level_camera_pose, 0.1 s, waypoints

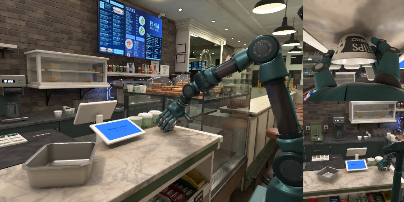R 98 259 1049, -45 82 36, -63 0 -78, 97, tips 0 -62 145, 35 50 147, 12 51 147, -12 55 146, -35 53 147. Camera 301, 0 12 99, 100 -3 0
R524565512455582536437500422097t500500500i500500500m500500500r500500500l500500500

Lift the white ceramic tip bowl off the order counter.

R524564512455582536437500423058t500526501i500490499m500487499r500484500l500487500
